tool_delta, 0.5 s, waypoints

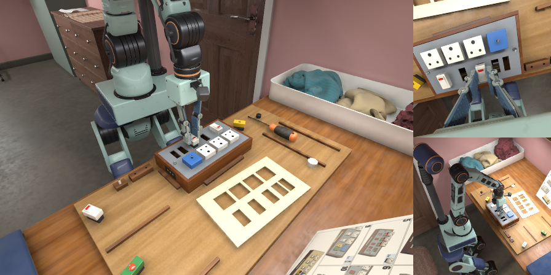R -48 398 527, 0 100 0, -73 0 -68, 21. Base. Camera 1278, -1 61 79, 100 1 0

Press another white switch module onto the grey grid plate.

R500500518500500500479 B500500500
